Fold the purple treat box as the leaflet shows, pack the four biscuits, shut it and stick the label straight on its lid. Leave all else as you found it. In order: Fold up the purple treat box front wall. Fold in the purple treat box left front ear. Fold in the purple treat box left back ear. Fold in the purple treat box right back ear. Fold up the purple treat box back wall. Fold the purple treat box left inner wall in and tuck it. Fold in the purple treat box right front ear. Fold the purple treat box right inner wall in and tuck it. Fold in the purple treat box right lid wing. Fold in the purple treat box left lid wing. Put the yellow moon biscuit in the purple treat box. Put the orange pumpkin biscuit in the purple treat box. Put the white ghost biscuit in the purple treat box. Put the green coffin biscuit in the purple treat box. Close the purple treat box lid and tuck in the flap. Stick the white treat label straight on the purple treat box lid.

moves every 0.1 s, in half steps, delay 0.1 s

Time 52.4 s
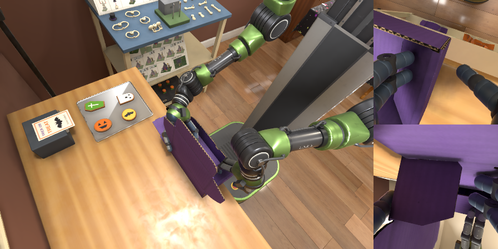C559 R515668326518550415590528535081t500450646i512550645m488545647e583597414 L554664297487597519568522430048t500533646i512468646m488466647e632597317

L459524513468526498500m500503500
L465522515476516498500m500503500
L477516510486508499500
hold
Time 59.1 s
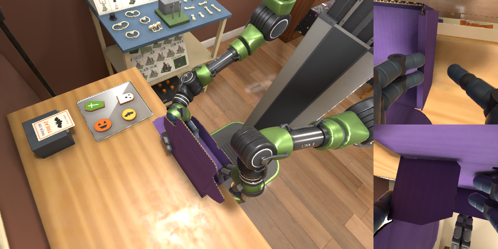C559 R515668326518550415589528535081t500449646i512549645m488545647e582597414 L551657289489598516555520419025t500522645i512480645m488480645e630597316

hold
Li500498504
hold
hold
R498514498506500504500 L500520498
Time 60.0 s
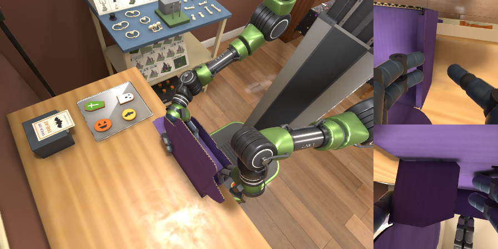C559 R515668326520554418591522536079t500450646i512548646m488545647e583597414 L551657289489598516556519419025t500522645i512479648m488479648e630598316

R482472507527500462500t500499500i500502500m500504500 L459458537513496517500i500500499m500500499
R470472530520496469500 L444466554520492525500i500501498m500501498
R458476553508490475500 L434474565526492530500i500501498
R443480574495482482500 L427488569530492532500
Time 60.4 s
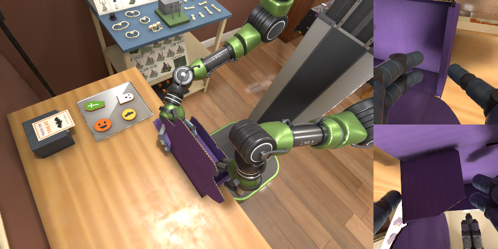C559 R512665327533560427592497538080t500451646i512548647m488548647e580597412 L545651294482596521556528422026t500522645i512478648m488478648e629597316

R438484585487478487500 L426498565532494532500
R443486578485480491500 L438506555528496526500
R456488561488484495500 L455508539521498519500
R476492536492490497500 L476508524513500511500
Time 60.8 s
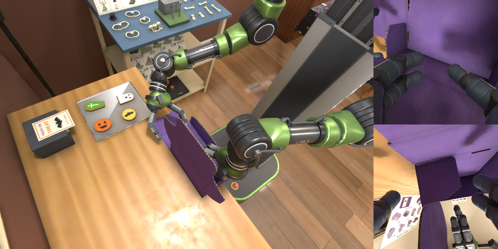C559 R503662340545553428587490548081t500450646i512549647m488549647e570597408 L532650305465587535552549430026t500522645i512479647m488479647e627597316

hold
hold
hold
R502500500
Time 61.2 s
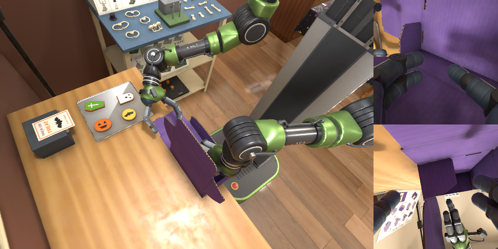C559 R500661344549550428585491552081t500450646i512549647m488549647e565597407 L529650309461583540550555433026t500522645i512479647m488479647e626597315

hold
L502500500
hold
R504500502 L506498500
hold
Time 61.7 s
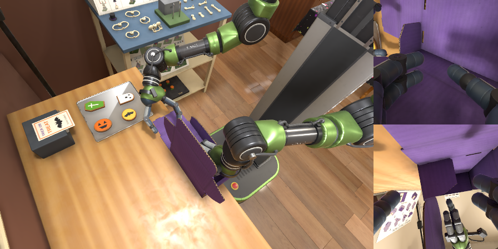C559 R500661344549550428585491552081t500450646i512549647m488549647e565597407 L529651308461583540550556433026t500522645i512479647m488479647e626597315

hold
R502498502
L502500502
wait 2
R498488506491518509500t500507500i500492500m500493500 L502516500
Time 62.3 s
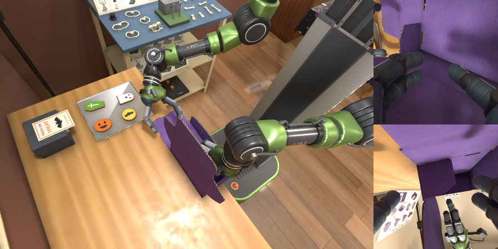C559 R500661345549550428585491552081t500450646i512549647m488549647e566597407 L529650308461583540550556433026t500522645i512479647m488479647e627597315

R493474513481538517500t500512500i500488500m500488500 L502538500
R491462519473560522500t500512500i500488500 L502570500
R487452521470570522500t500512500i500488500m500488500 L504592500
R485448521469580516500t500507500i500493500 L504596500
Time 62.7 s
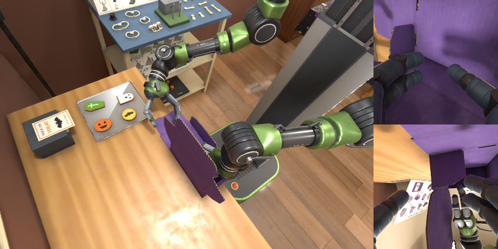C559 R498657346528545415594503533059t500462646i512538647m488538647e575597409 L529658308462583540550556433026t500522645i512479647m488479647e627597315

R479448522473586512500t500508498i500494499m500494499 L502586500
R471460516486582505500t500503500i500497500m500497500 L502562500
R467470512504574500500t500504499i500497499m500496499 L502540500
R499464514518562497500t500514497i500489498m500488498
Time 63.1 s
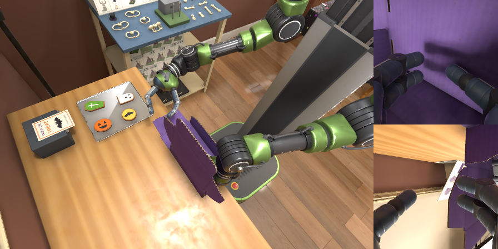C559 R493649349483535408598511486045t500469645i512531646m488531646e595595413 L529671308461583541549556433022t500518644i512479647m488479647e625597315

R539448519524554496500t500503500i500498500m500498500 L500514504t500506502
R568444523526548494500t500512497i500491498m500491498 Lt500510504
R572450523523544486500t500494502i500503501m500503501 Lt500512504
R569470517516542467500m500503501 Lt500514505
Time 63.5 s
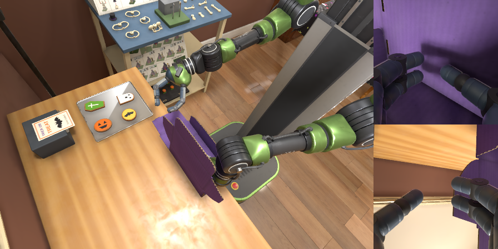C559 R498642352458547423590513458027t500479643i512524645m488523645e607590426 L529672308461583540549556433018t500514642i512479647m488479647e624597315

R571490511506542443500i500504502 Lt500516505
R579510504500540420500t500496501 Lt500517505
R586522498499536406500 Lt500518505
R590528494501528400500 Lt500520505
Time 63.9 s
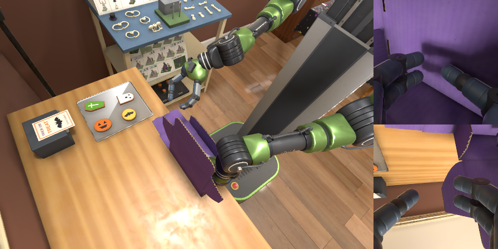C559 R510640355458563435577487438039t500471646i512528647m488527646e605586441 L529672308461583540549556433019t500515643i512479647m488479647e624597315

R587530490501522398500 Lt500521506
R582530490499514402500 Lt500522506
R573530489497510406500 Lt500523506
R566530491498504414500 Lt500524505
